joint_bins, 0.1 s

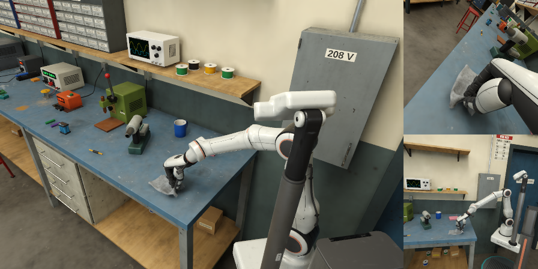R joints -42 7 117 -5 23 -7, 478 401 945, 0 0 -100, 74 67 0, 0, tips 21 55 177, 28 74 179, 6 71 178, -18 70 173, -39 73 155. Torso joints 463. Camera -478 450 1824, 84 -15 -53, -17 -99 2

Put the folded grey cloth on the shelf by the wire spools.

128 125 124 124 134 130 0 128 128 128 128 128 128 128 128 128 128 128 128 128 128 128 128
